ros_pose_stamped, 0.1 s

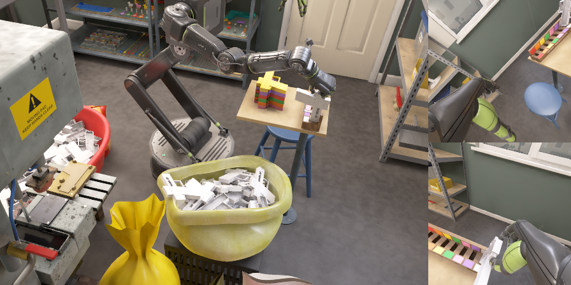R 696 -205 197, -10 40 -91, 98 22 -1, 26, tips 15 18 124, 15 73 125, 6 45 63, -10 43 56, -22 41 50. L 366 340 261, 0 0 -100, -100 0 0, 96, tips 15 12 123, 21 -106 124, 4 -106 125, -13 -107 122, -28 -104 102. Base. Camera 899 -1493 975, -34 68 -65, 88 48 4
right_pose: {position: {x: 0.6961, y: -0.2051, z: 0.1969}, orientation: {x: -0.612, y: -0.762, z: -0.127, w: 0.168}}
right_gripper: {position: 0.0256}
right_thumb: {thumb_x: 0.0148, thumb_y: 0.0182, thumb_z: 0.1243}
right_index: {index_x: 0.0153, index_y: 0.0729, index_z: 0.1255}
right_middle: {middle_x: 0.0064, middle_y: 0.0448, middle_z: 0.0628}
right_ring: {ring_x: -0.0101, ring_y: 0.0427, ring_z: 0.0556}
right_little: {little_x: -0.0218, little_y: 0.0415, little_z: 0.0505}
left_pose: {position: {x: 0.3658, y: 0.3402, z: 0.2610}, orientation: {x: 0.707, y: -0.707, z: 0.000, w: 0.001}}
left_gripper: {position: 0.0960}
left_thumb: {thumb_x: 0.0151, thumb_y: 0.0120, thumb_z: 0.1231}
left_index: {index_x: 0.0211, index_y: -0.1057, index_z: 0.1242}
left_middle: {middle_x: 0.0040, middle_y: -0.1062, middle_z: 0.1253}
left_ring: {ring_x: -0.0125, ring_y: -0.1069, ring_z: 0.1215}
left_little: {little_x: -0.0281, little_y: -0.1044, little_z: 0.1022}
base: {forward: 0.0000, left: 0.0000, turn_left: 0.000}

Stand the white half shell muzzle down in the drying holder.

right_pose: {position: {x: 0.6961, y: -0.2073, z: 0.1953}, orientation: {x: -0.612, y: -0.762, z: -0.128, w: 0.168}}
right_gripper: {position: 0.0105}
right_thumb: {thumb_x: 0.0152, thumb_y: 0.0302, thumb_z: 0.1223}
right_index: {index_x: 0.0159, index_y: 0.0614, index_z: 0.1233}
right_middle: {middle_x: 0.0064, middle_y: 0.0443, middle_z: 0.0632}
right_ring: {ring_x: -0.0105, ring_y: 0.0424, ring_z: 0.0558}
right_little: {little_x: -0.0213, little_y: 0.0411, little_z: 0.0512}
left_pose: {position: {x: 0.3657, y: 0.3402, z: 0.2610}, orientation: {x: 0.707, y: -0.707, z: 0.000, w: 0.001}}
base: {forward: -0.0001, left: 0.0002, turn_left: 0.000}
